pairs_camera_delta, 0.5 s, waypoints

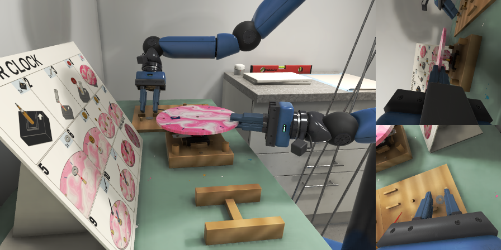R -127 -54 864, -4 97 -24, -100 -3 4, 31. L 112 -10 623, -97 -8 21, -1 94 35, 5. Base. Camera 1157, 1 -93 -36

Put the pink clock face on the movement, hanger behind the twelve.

R: position x=+0 y=+0 z=+0 | L: position x=-1 y=+7 z=+4 rotation rx=+0.0 ry=-0.2 rz=+0.3 grip=-5 | base forward=+0 left=+0 turn_left=+0.0
